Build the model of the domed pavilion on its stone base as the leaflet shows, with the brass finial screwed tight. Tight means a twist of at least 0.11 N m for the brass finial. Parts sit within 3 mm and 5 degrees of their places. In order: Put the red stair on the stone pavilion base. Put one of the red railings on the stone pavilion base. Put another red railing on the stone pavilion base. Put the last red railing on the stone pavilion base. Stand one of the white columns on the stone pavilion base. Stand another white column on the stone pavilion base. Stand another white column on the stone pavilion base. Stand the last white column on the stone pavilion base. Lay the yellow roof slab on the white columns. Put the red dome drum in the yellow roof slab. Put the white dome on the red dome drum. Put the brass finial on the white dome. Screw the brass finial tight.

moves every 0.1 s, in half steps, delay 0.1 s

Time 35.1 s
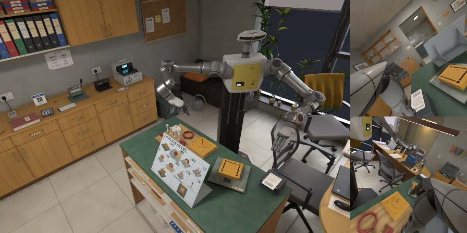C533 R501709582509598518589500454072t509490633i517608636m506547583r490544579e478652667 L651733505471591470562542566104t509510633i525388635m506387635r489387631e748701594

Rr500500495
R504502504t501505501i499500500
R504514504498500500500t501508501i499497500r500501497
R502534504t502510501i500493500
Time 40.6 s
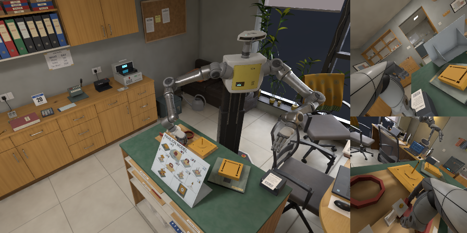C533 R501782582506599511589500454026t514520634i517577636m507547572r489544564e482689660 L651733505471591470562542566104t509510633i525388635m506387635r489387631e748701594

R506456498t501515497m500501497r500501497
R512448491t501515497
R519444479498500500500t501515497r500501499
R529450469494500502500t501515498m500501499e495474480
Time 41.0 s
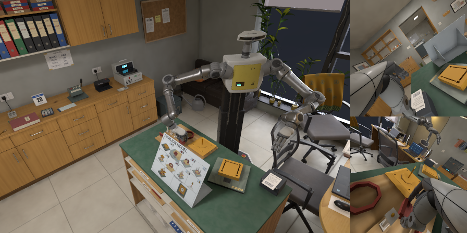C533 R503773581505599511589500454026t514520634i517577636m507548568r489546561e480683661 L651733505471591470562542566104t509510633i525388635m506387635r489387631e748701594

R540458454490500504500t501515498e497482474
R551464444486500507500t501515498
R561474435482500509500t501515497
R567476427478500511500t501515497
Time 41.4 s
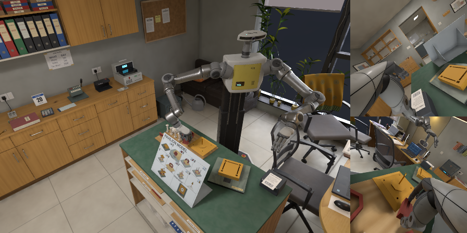C533 R511766570502600503589500454027t514520634i517577636m507549568r489546561e479679657 L651733505471591470562542566104t509510633i525388635m506387635r489387631e748701594

R569482425474500511500t501515497
R570484423472500509500t501515497
R570488421472498507500t501515497
R570488421474498505500t501515498
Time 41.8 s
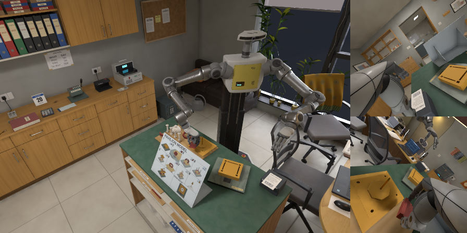C533 R524763553494599487589499454026t514520634i517577636m507549568r489546561e481684650 L651733505471591470562542566104t509510633i525388635m506387635r489387631e748701594

R570490421476500503500t501515498
R570492419478500501500t501515498
R570494417484500499500t501515497
R568494417490500496500t501515497
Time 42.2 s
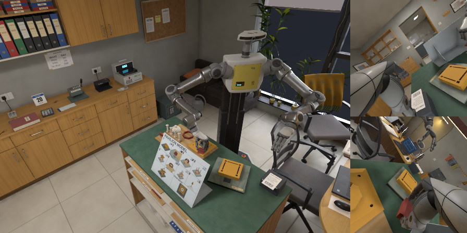C533 R538761535492596473589494455027t514520634i517577636m507549568r489546561e486697640 L651733505471591470562542566104t509510633i525388635m506387635r489387631e748701594

R568494415498500494500t501515497
R566496417506498494500t501515497
R566498417516498491500t501515497
R562498419524498491500t501515498
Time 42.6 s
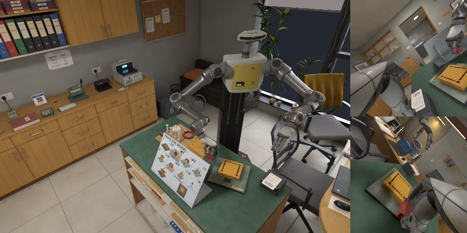C533 R551761517497597474589491456026t514520634i517577636m507549568r489546561e495706623 L651733505471591470562542566104t509510633i525388635m506387635r489387631e748701594

R560498419530500491500t501515498
R560498421532500493500t501515498
R559502425530498495500t501515497
R555504431526498497500t501515497
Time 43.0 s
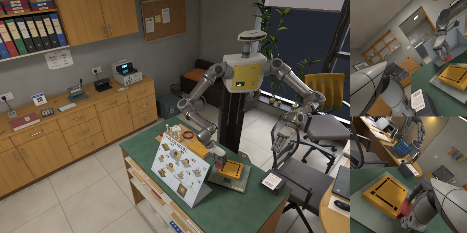C533 R563762501503600495589495455027t514520634i517577636m507549568r489546561e510706599 L651733505471591470562542566104t509510633i525388635m506387635r489387631e748701594

R547510442520500497500t501515497
R540516452516500499500t501515497
R528528467510500500500t501515498
R519536479t501515498
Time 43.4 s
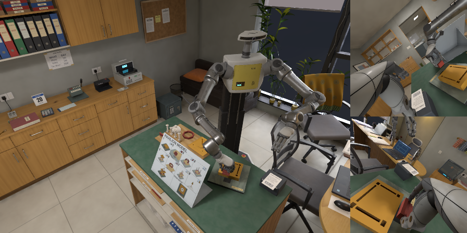C533 R573765489506599511589499455027t514520634i517577636m507549568r489546561e530702580 L651733505471591470562542566104t509510633i525388635m506387635r489387631e748701594

R508550494t501515498
R502552500t501515497
R500546504t501515497
R500532504t501515497
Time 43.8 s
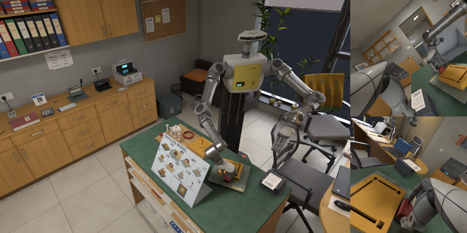C533 R574776487506599511589500455027t514520634i517577636m507549568r489546561e541703574 L651733505471591470562542566104t509510633i525388635m506387635r489387631e748701595

R502516504t501515497
Rt501515497
Rt501515498
Rt501515498
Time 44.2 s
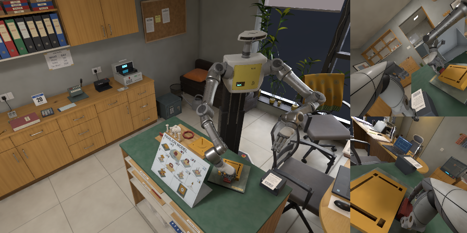C533 R574779487506599511589500455027t514520634i517577636m507549568r489546561e544704573 L651733505471591470562542566104t509510633i525388635m506387635r489387631e748701595

Rt501515498
Rt501515497
R500496506t501515497
R500496508t501515497
Rt501515497
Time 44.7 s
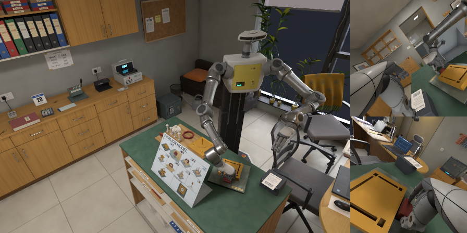C533 R574779487506599511589500455027t514520634i517577636m507549568r489546561e544704574 L651733505471591470562542566104t509510633i525388635m506387635r489387631e748701595

Rt501515498
Rt501515498
Rt501515498
Rt501515497
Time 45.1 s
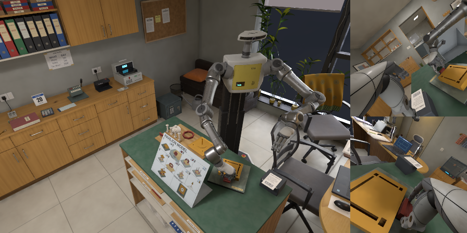C533 R574779487506599511589500455027t514520634i517577636m507549568r489546561e543704574 L651733505471591470562542566104t509510633i525388635m506387635r489387631e748701595

Rt501515497
Rt501515497
Rt501515497
Rt501515497
Rt501515498
Rt501515498
R500496506t501515498
R502496508t501515497
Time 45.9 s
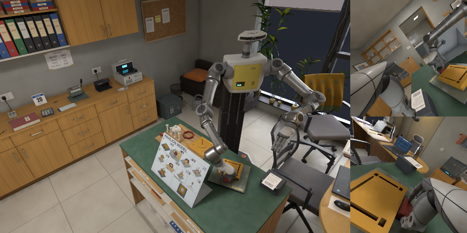C533 R574779487506599511589500455027t514520634i517577636m507549568r489546561e543704574 L651733505471591470562542566104t509510633i525388635m506387635r489387631e748701595

R502496510t501515497
R501498512t501515497
R500498510500502500500t501515497
R500500508t501515498
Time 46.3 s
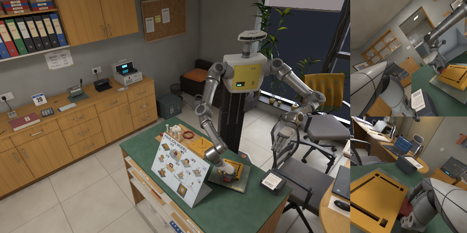C533 R574779488506599511589500455027t514520634i517577636m507549568r489546561e542705575 L651733505471591470562542566104t509510633i525388635m506387635r489387631e748701595

R502502506t501515498
R502502506t501515498
R502502504t501515497
R500504506t501516497
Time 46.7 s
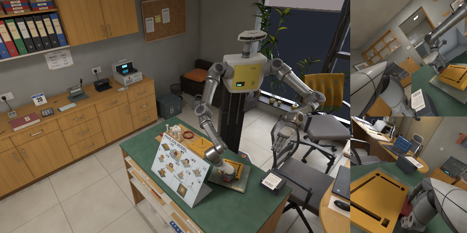C533 R574780488506599511589500454027t514520634i517577636m507549568r489546561e541706576 L651733505471591470562542566104t509510633i525388635m506387635r489387631e748701595

R500504506t501516497
Rt501515497
Rt501515497
Rt501515497
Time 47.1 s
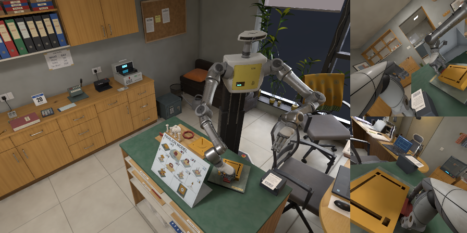C533 R574781489506599511589500454027t514520634i517577636m507549568r489546561e542706576 L651733505471591470562542566104t509510633i525388635m506387635r489387631e748701595

Rt501515498
Rt501515498
Rt501515498
Rt501508499i501492499
Rt500500499i500500501
Rt500499500i500501500
hold
Rt500499500i500500499
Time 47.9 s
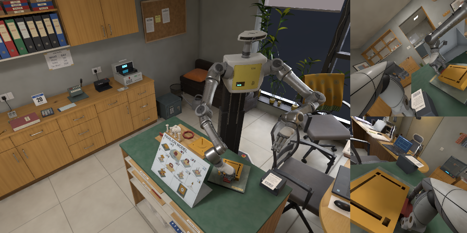C533 R574781489506599511589500454029t513518634i517579636m507549568r489546561e542706576 L651733505471591470562542566104t509510633i525388635m506387635r489387631e748701595

R500496504i500501500
R500490504t499495500i500505500m500500501
R500478504t499495500i500509500m500499506r500498505
R500466506t500497500i500507500m500498508r500497507
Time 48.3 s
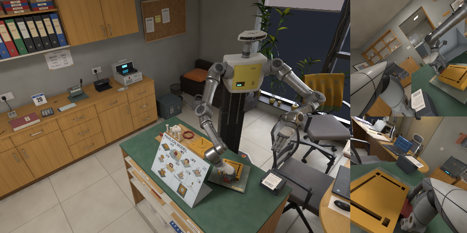C533 R574781489506599511589500454033t513515634i516582636m507548568r489546561e542706576 L651733505471591470562542566104t509510633i525388635m506387635r489387631e748701595

R498458506m500498508r500497507
R493458512t500501500m500500506r500499506
R483462521t500501500m500501504
R479470525m500501503
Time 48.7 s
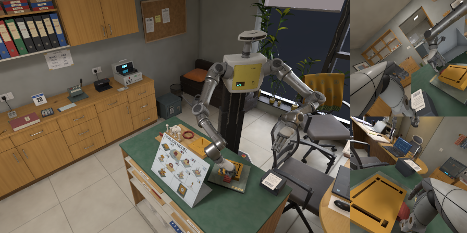C533 R573773490505599511589500454037t513514634i516587636m507547578r489543570e536705578 L651733505471591470562542566104t509510633i525388635m506387635r489387631e748701595

R481478523
R489484515
hold
Rr500500501
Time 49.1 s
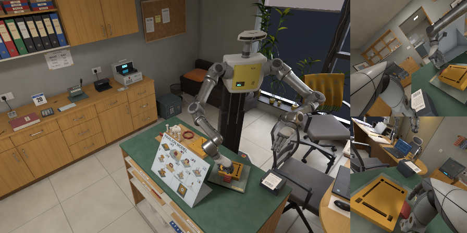C533 R570769493506599511589500454037t513515634i516587636m507547580r489543571e529706582 L651733505471591470562542566104t509510633i525388635m506387635r489387631e748701595

hold
hold
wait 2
R500498502
hold
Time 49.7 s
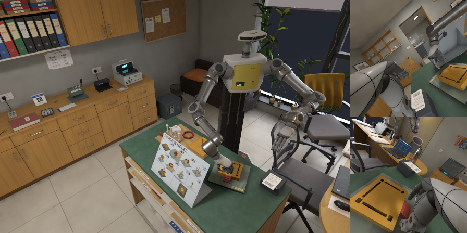C533 R570769493506599511589500454037t513515634i516587636m507547580r489543572e529705582 L651733505471591470562542566104t509510633i525388635m506387635r489387631e748701594

hold
hold
hold
Rt500498501i501504501m500500505
Rt498490501i503512501m499505524
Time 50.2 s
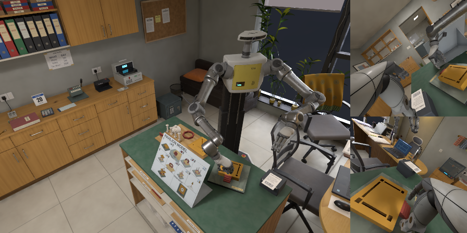C533 R570769493506599511589500454037t513514634i516587636m507547580r489543572e529705582 L651733505471591470562542566104t509510633i525388635m506387635r489387631e748701594

Rt497482500i505516500m498523544
Rt497479498i506520498m497557547
Rt498485498i506514498m499554530
Rt499492499m503539509
